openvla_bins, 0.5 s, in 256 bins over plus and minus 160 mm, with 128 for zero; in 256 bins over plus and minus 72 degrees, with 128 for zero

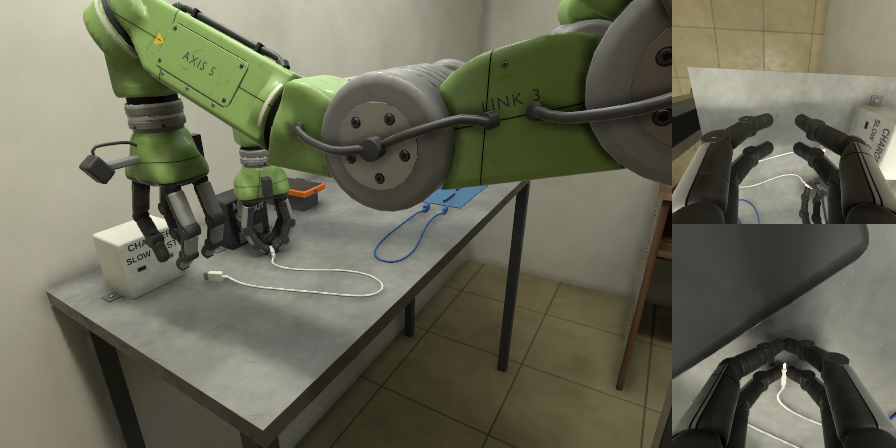R -125 34 794, 5 92 38, 92 -19 34, 0, tips 18 -5 146, 18 6 146, -18 9 146, -18 -9 147. L -188 31 533, 5 92 38, -82 -18 55, 23, tips 18 19 147, 18 -20 146, -18 -20 147, -18 19 147. Base. Camera 343, -5 -92 -38

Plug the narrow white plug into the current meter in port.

128 117 123 131 129 132 1 128 120 132 128 139 134 128 138 134 128 117 134 128 128 128 128 128 128 47 128 128 128 128 128 128 128 128 128 128 128 128 128 128 128
